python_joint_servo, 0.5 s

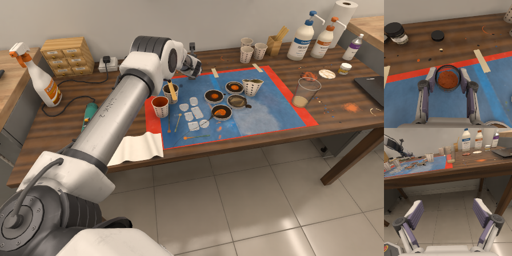R joints 112 43 96 86 -63 18, 598 -342 826, 65 73 -21, 73 -68 -12, 96. L joints 102 18 51 -105 -13 -69, 832 514 822, 69 40 -60, 50 -87 0, 46. Torso joints 578. Camera 121 43 1387, 54 36 -76, 56 -83 0
right.servo_j([1.962, 0.749, 1.683, 1.494, -1.105, 0.312])
right.gripper.move(0.096)
left.servo_j([1.778, 0.307, 0.898, -1.839, -0.221, -1.211])
left.gripper.move(0.046)
torso.move(0.578)

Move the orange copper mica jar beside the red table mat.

right.servo_j([1.962, 0.749, 1.683, 1.494, -1.104, 0.313])
left.servo_j([2.078, 0.359, 1.355, -2.170, -0.431, -0.879])
left.gripper.move(0.042)
